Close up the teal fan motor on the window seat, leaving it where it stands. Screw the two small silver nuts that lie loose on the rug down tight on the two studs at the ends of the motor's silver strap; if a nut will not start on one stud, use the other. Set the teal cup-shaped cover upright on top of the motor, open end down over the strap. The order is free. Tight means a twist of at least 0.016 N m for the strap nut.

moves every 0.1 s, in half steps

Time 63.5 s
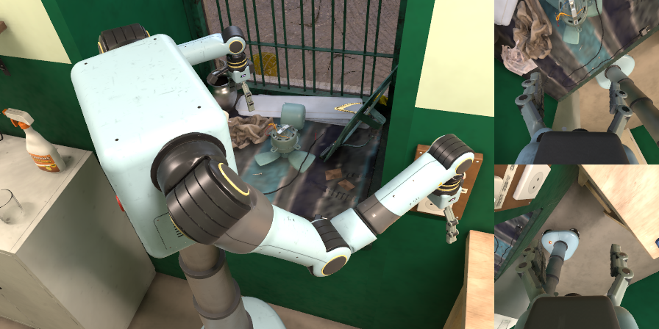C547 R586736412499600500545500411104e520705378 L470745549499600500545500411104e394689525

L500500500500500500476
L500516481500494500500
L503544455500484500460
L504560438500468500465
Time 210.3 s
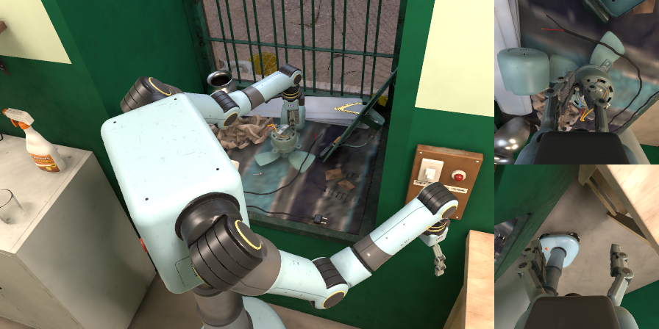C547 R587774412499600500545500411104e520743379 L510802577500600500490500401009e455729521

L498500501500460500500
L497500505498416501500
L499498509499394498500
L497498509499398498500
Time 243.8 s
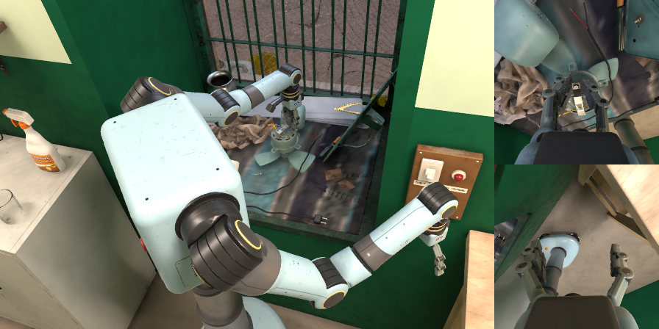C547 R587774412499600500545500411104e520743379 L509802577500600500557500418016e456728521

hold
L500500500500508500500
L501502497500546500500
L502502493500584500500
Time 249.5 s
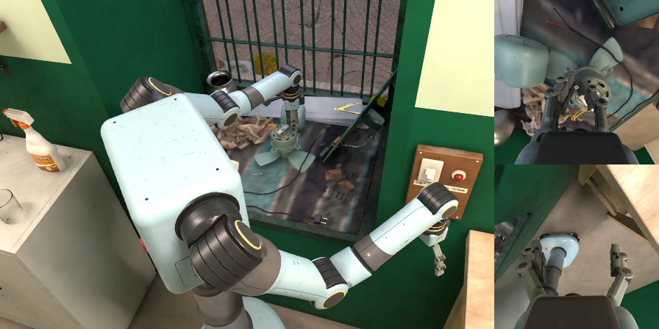C547 R587774412499600500545500411104e520743379 L510802576500600500499500400010e455729521

L499498498500518500506
L499498503500460500500
L498498507500416500500
L496500508500394500500
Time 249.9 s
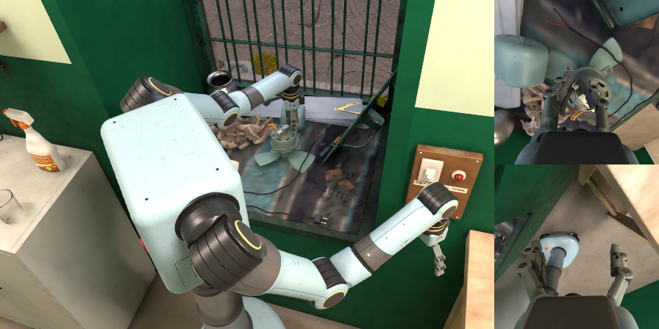C547 R587774412499600500545500411104e520743379 L510802577500600500518500402016e455729521

L496500508499398498500
L497500505499434498500
L498498501500474500493
hold
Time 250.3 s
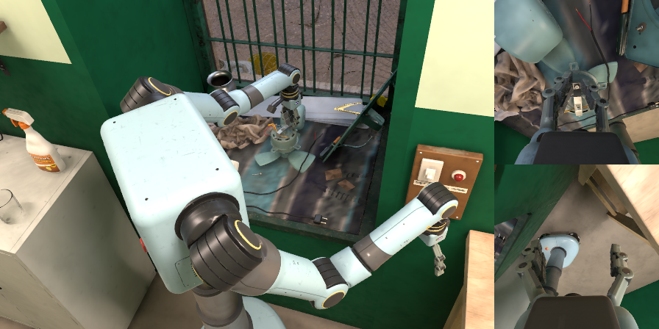C547 R587774412499600500545500411104e520743379 L509802578500600500562500422014e455728521

L499500498500508500500
L501502496500546500500
L502502493500584500500
L503502489501606502500
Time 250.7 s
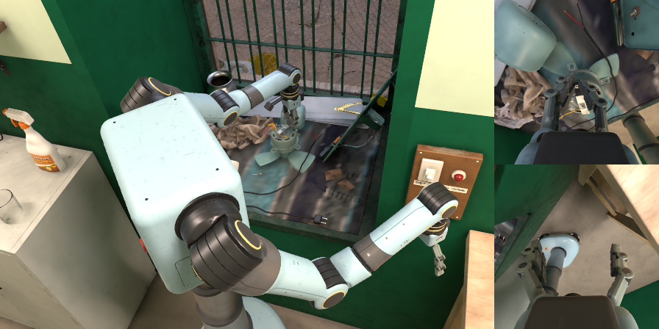C547 R587774412499600500545500411104e520743379 L510802577500600500537500407008e455728521

L501502489501604502500
L500502492500566500500
L497502497500520500508
L497502503500462500500
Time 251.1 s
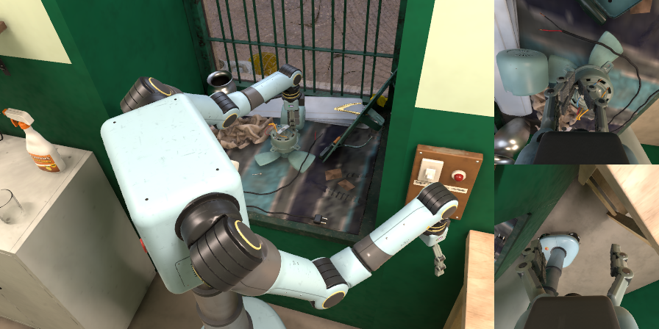C547 R587774412499600500545500411104e520743379 L510802576500600500490500401009e455729520

L498502507500416500500
L496500508500394500500
L496500508499398498500
L497502505499434498500
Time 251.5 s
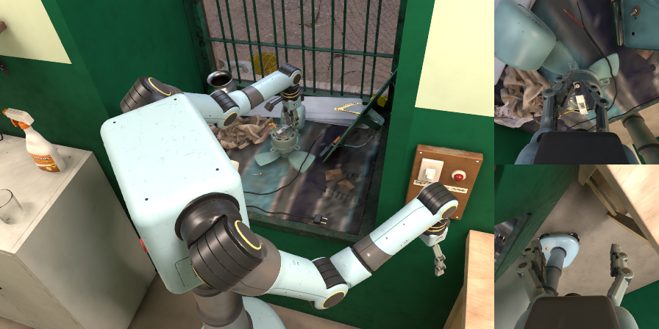C547 R587774412499600500545500411104e520743379 L509802577500600500553500415015e455729521

L499502503500474500493
hold
L499498498500508500500
L503498495500544500500
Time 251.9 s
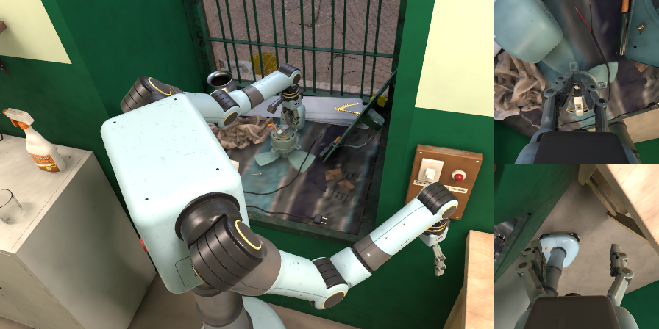C547 R587774412499600500545500411104e520743379 L509803577500600500561500421010e455728521

L504498492500584500500
L503498491500606500500
L500498492500602500500
L498498494500566500500
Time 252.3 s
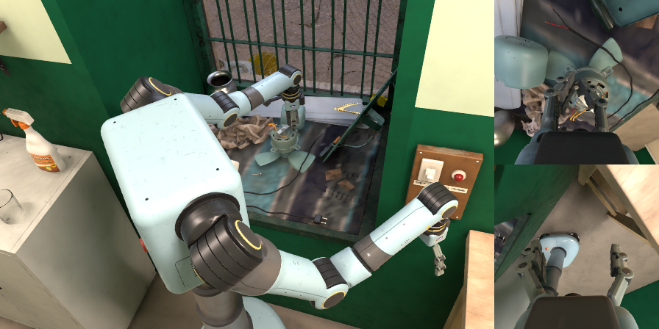C547 R587774412499600500545500411104e520743379 L510802576500600500499500400010e455729520

L499498498500518500506
L499498503500460500500
L500498506500416500500
L499500509500394500500
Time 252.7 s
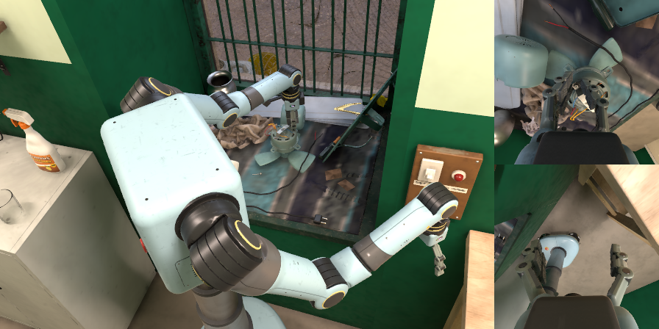C547 R587774412499600500545500411104e520743379 L510802576500600500508500400016e455729521

L496500508500398500500
L495500504500434500500
hold
L500498500
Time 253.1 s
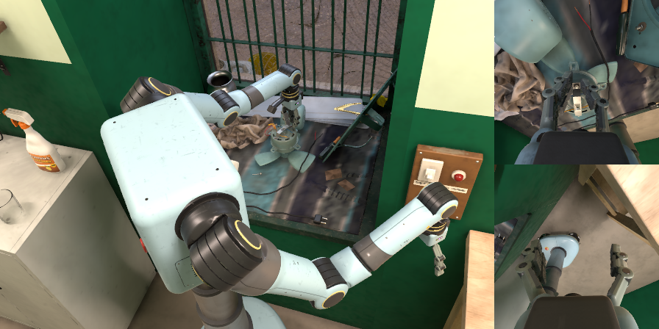C547 R587774412499600500545500411104e520743379 L509802577500600500562500422016e456728521

L500498500500500500500
hold
hold
L502500499500510500500
L503502501500516500493
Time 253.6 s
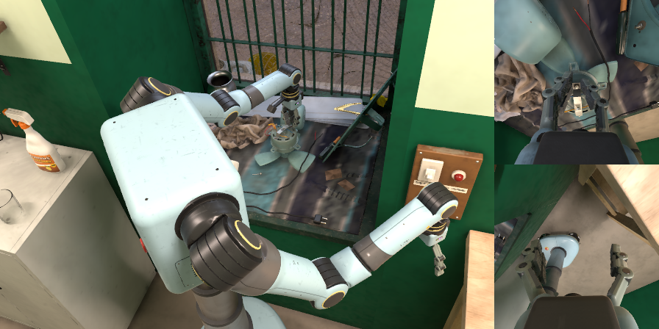C547 R587774412499600500545500411104e520743379 L510803577500600500559500419015e456728521

L503502501500514500500
L502500499500512500500
L501500496500544500500
L502500493500584500500
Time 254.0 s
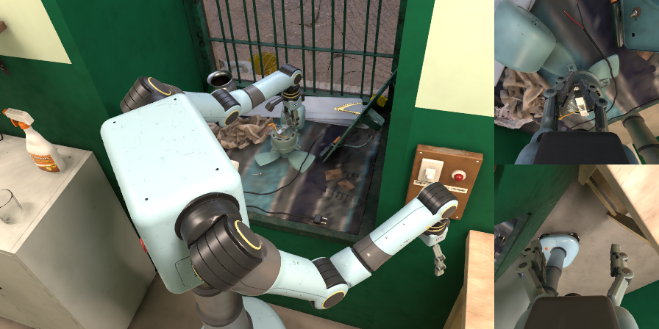C547 R587774412499600500545500411104e520743379 L510803577500600500537500407010e457728521

L501500491500604500500
L501500489500602500500
L500500494502566499500
L499500498500518500506
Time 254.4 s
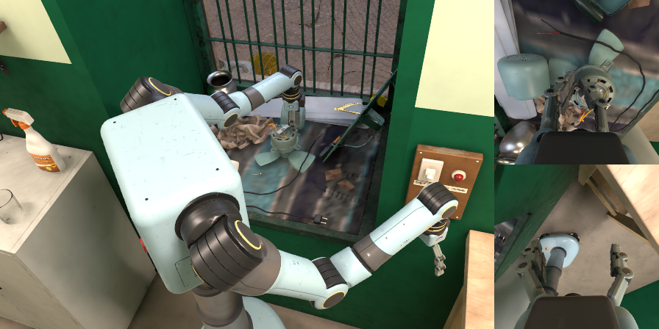C547 R587774412499600500545500411104e520743379 L510803576500600500481500402010e456729520

L499500504500460500500
L498500507500416500500
L496500508500394500500
L496498508499398498500
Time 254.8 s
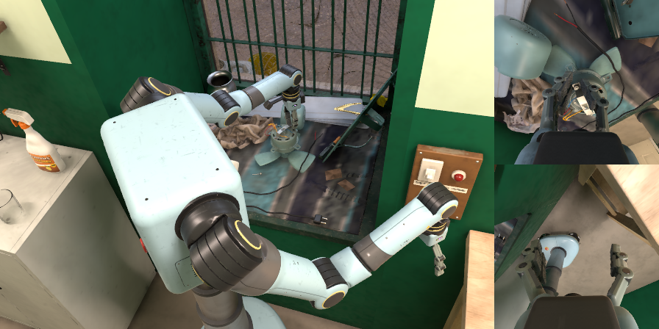C547 R587774412499600500545500411104e520743379 L510803577500600500529500404016e456728521

L499498504499434498500
L499498503500474500493
L500500500
L500500500500508500500
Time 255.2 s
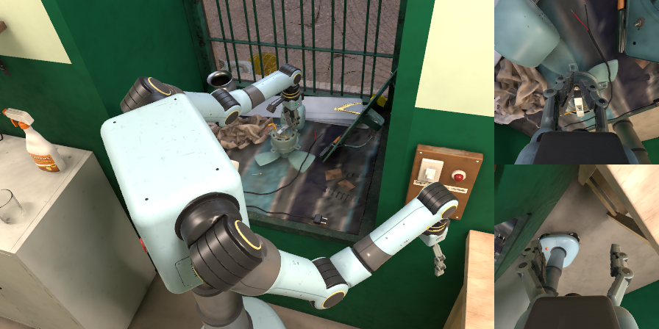C547 R587774412499600500545500411104e520743379 L510803578500600500556500417010e456728521

L501500496500546500500
L502500493500584500500
L501500491500604500500
L499500490500602500500
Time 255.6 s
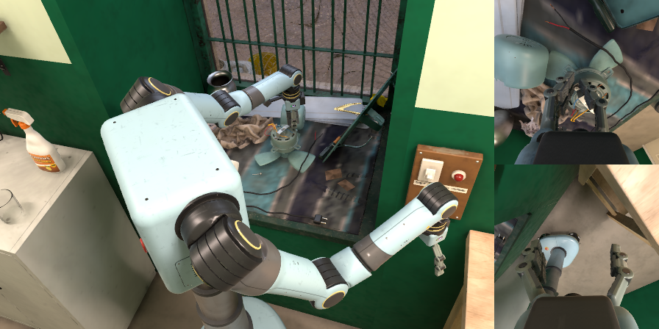C547 R587774412499600500545500411104e520743379 L510803576500600500500500400010e456728521

L498500494502566499500
L499500498500518500506
L499500503500460500500
L500500506500416500500
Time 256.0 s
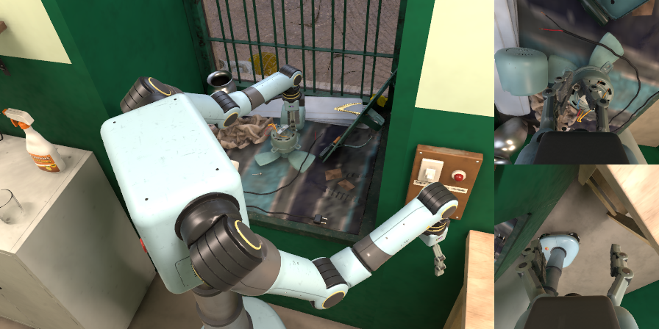C547 R587774412499600500545500411104e520743379 L510803576500600500500500400016e456729520

L499500509500396500500
L496500508498398501500
L497498503500434500500
L498498501500474500493
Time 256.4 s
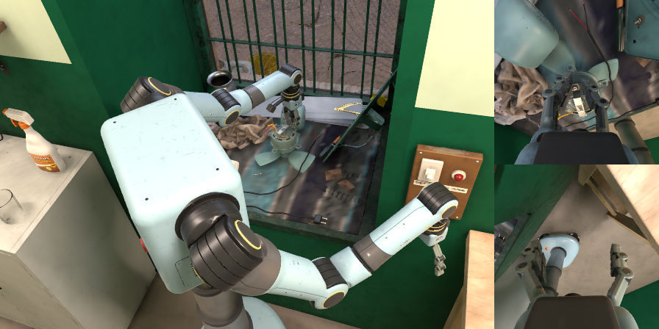C547 R587774412499600500545500411104e520743379 L510803577500600500555500417016e457727521

hold
L500500500499508498500
L501500497500544500500
L502500493500584500500
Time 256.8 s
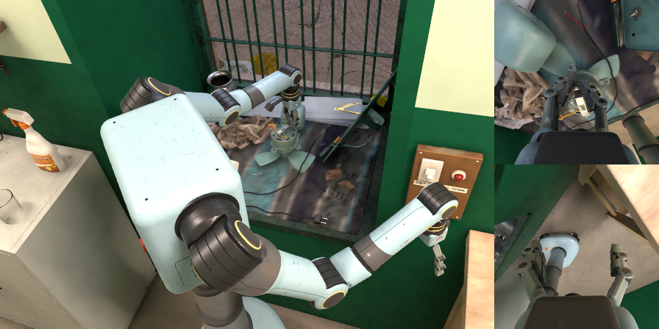C547 R587774412499600500545500411104e520743379 L510803577500600500537500407010e456728521

L503500491500604500500
L500498492502602499500
L498498494502566499500
L499500498500518500506
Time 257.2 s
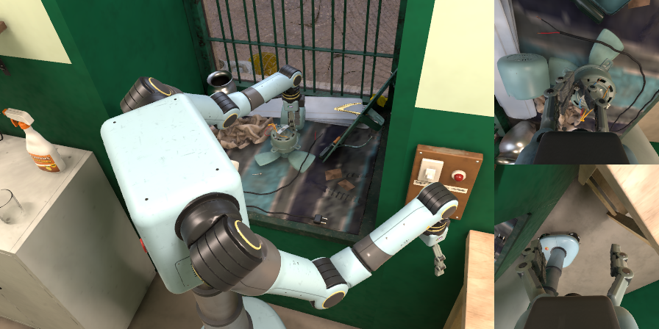C547 R587774412499600500545500411104e520743379 L510803576500600500481500402010e455729520

L501500504500460500500
L500500506500416500500
L498500507500396500500
L496498508499398498500
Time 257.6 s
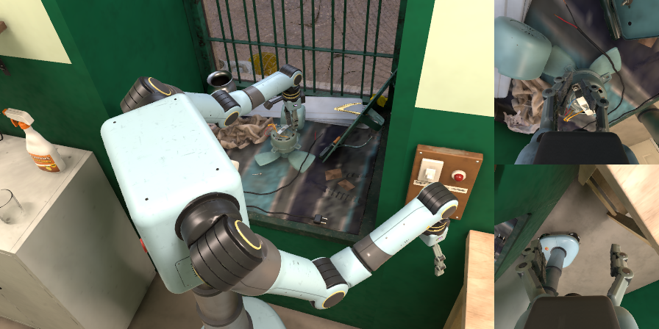C547 R587774412499600500545500411104e520743379 L510803577500600500538500407016e456728521

L497498505499434498500
L499500503500474500493
hold
L499500498500508500500
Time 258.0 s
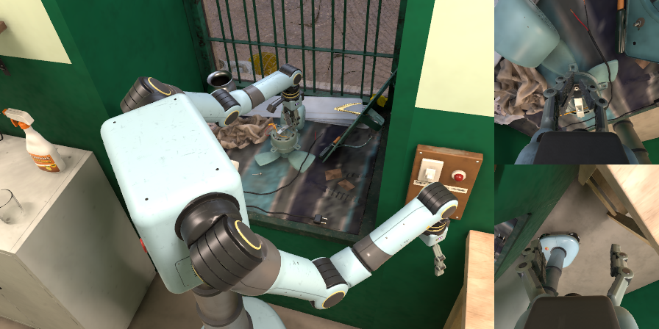C547 R587774412499600500545500411104e520743379 L510803578500600500555500417010e456728521

L501498496500544500500
L500498494500584500500
L501500491501606502500
L499498490501602502500
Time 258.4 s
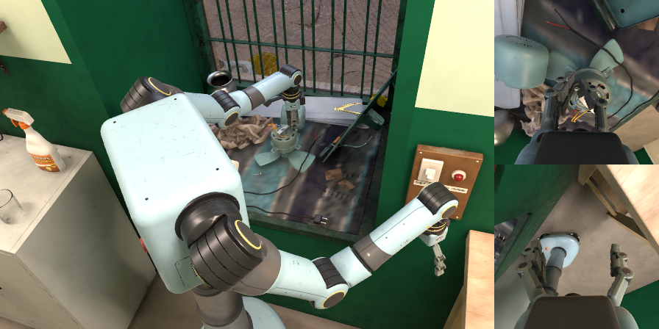C547 R587774412499600500545500411104e520743379 L510803577500600500509500400010e456728521

L500498492500564500500
L499500498500518500506
L499500503500460500500
L500498506500416500500
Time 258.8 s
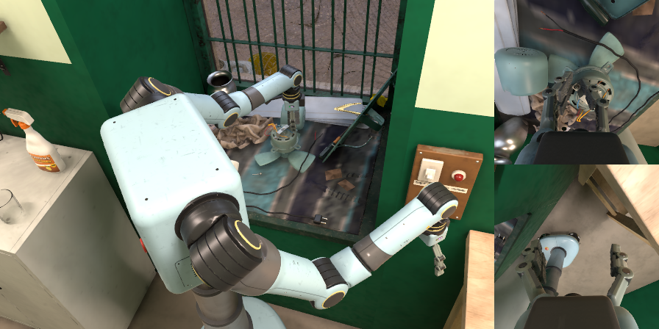C547 R587774412499600500545500411104e520743379 L510803576500600500501500400016e456729520

L499500509499394498500
L497500509499398498500
L497500505500434500500
L498500501
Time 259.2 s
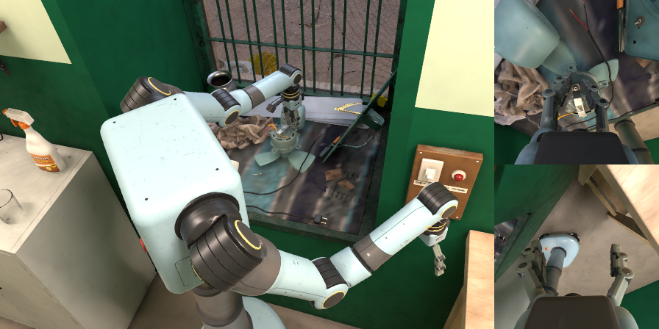C547 R587774412499600500545500411104e520743379 L510803578500600500556500417016e457727521

hold
hold
hold
hold
L496500499499494498500
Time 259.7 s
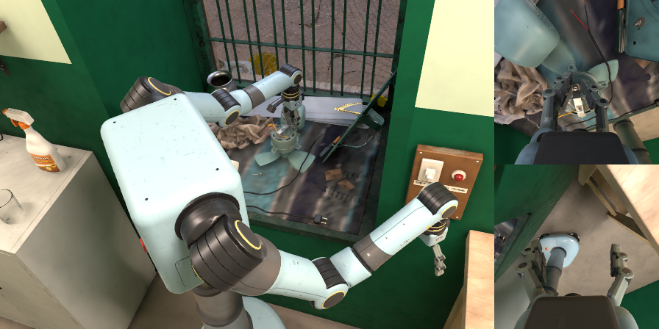C547 R587774412499600500545500411104e520743379 L510803578500600500555501417016e457728521

L492500500499490498492
hold
hold
hold
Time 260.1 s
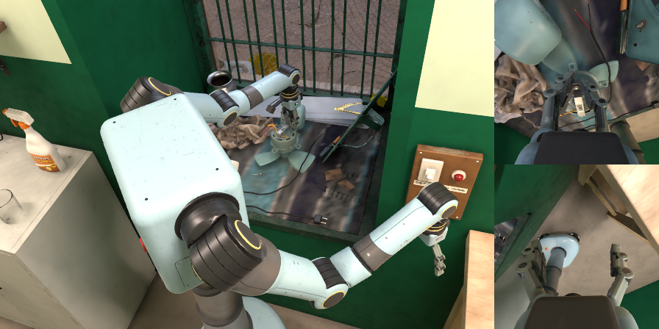C547 R587774412499600500545500411104e520743379 L509803578501600500559500419011e455728521

L499500498500502500500
L501500497500518500497
L501500496500534500500
L503500495501544502500
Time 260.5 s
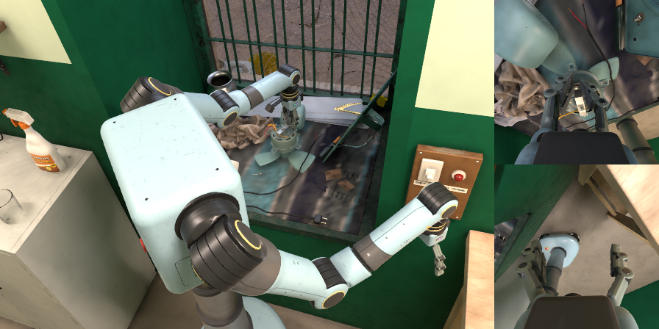C547 R587774412499600500545500411104e520743379 L509803577501600500549500413010e455728521

L503500495501544502500
L502500493500544500500
L501500496500546500500
L501500496500546500500
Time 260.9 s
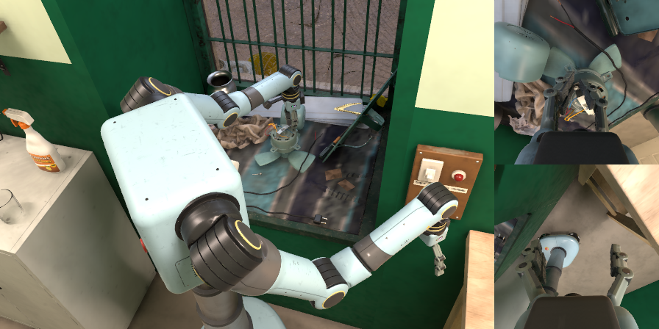C547 R587774412499600500545500411104e520743379 L510803576500600500518500402010e455729521

L501500496500542500500
L501500496500526500500
L499500498500510500505
hold
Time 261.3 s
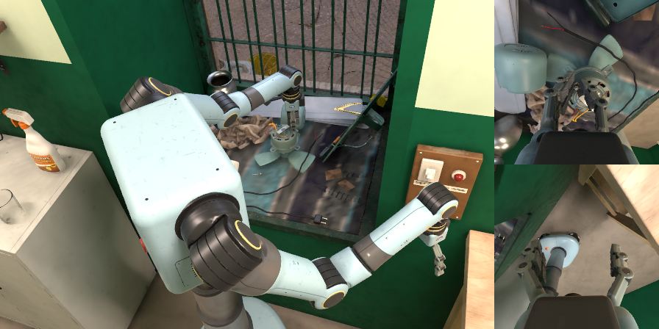C547 R587774412499600500545500411104e520743379 L510803576500600500498500400011e455729520

hold
hold
hold
hold
L498500501500484500500
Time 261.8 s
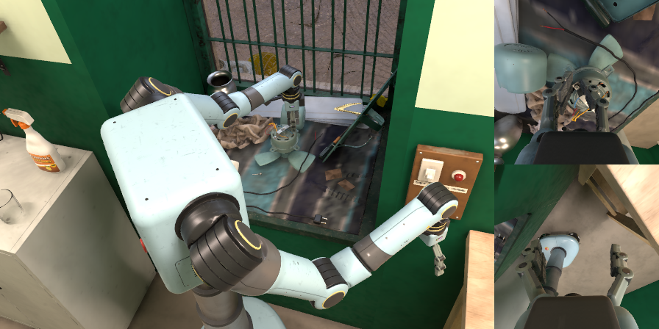C547 R587774412499600500545500411104e520743379 L510803576500600500498500400015e455729520

L498500501500470500500
L499500503500464500500
L499500503500462500500
L499500503500462500500
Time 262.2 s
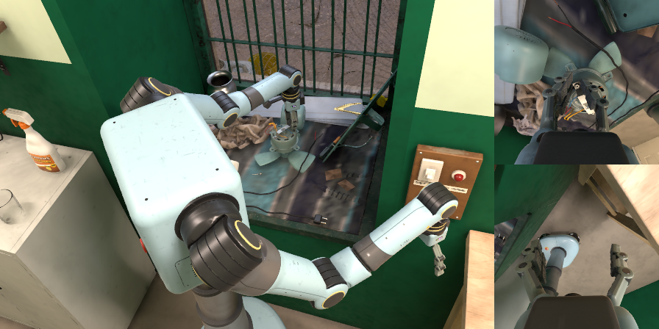C547 R587774412499600500545500411104e520743379 L510803576500600500522500402016e455729520

L501500502500462500500
L501500502500462500500
L501500502500466500492
L498500501500478500500
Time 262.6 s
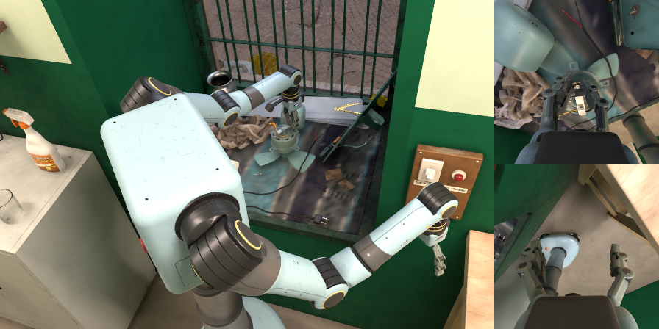C547 R587774412499600500545500411104e520743379 L510803576500600500547500412016e456728521

hold
hold
L499500498500504500500
L499500498500514500500
